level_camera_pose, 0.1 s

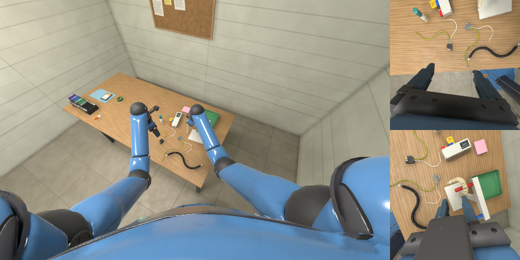R -21 709 562, -14 91 39, 53 -26 81, 33. L -265 669 471, 0 98 18, 71 13 -70, 94. Camera 1746, 0 82 57, 100 0 0
R495677390486591539553474581033 L434667368500598518571513430094

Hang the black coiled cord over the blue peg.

R492684380486591538565479573034
